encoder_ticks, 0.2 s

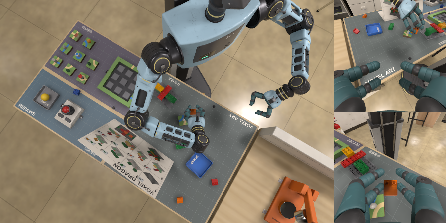R joints 33 45 -55 100 102 -104 -17, 272 -144 107, -73 34 -60, 42 91 0, 22, tips 19 -19 131, 19 19 131, -19 21 131, -19 -21 131. L joints 22 53 -35 114 96 -65 34, 412 102 169, 2 -77 -64, -100 -2 0, 34, tips 19 25 109, 19 -25 110, -19 -25 110, -19 25 110. Torso joints 781. Base. Camera 356 -337 1115, -14 6 -99, 47 88 -1
2421,2558,1418,3181,3209,867,1859,22,19,-19,131,19,19,131,-19,21,131,-19,-21,131,2297,2656,1649,3340,3138,1314,2434,34,19,25,109,19,-25,110,-19,-25,110,-19,25,110,781,0,0,2048

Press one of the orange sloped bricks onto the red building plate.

2466,2585,1318,3248,3209,840,1805,22,19,-20,131,19,19,132,-19,1,124,-19,-1,124,2297,2657,1649,3341,3138,1314,2434,34,19,25,109,19,-25,109,-19,-25,111,-19,26,109,781,0,0,2048
